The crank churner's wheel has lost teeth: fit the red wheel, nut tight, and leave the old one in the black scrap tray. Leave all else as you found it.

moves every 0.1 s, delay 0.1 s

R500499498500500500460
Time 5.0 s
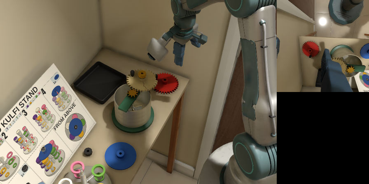C550 R536751491500600499435500424090e563625424

R499499498500504500460
R496499498501510500460
R492500499501520500460
R487501498501531500477
R483503498500543501500
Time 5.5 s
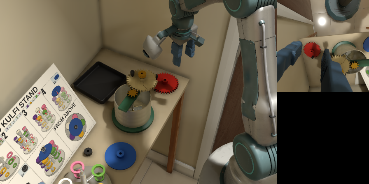C550 R533752491500600500417500445040e561626424

R479503499500551501500
R478503500500555501500
R477503501500557500500
R478503502501557500500
R479503502501557501500
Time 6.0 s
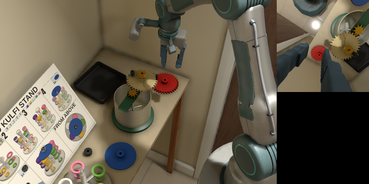C550 R522754492501600500407501537035e556629427

R481503502501557501500
R482502503500557501500
R483503503500556501500
R484503502500556500500
R485503502501557500500
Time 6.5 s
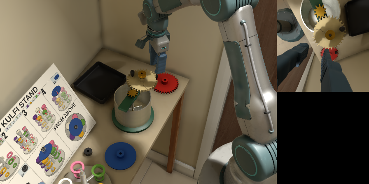C550 R513756494500600499482501598035e551633430

R486503501501557500500
R488503499501553501500
R489502498500547501500
R492501497500536500500
R495501498500524500500
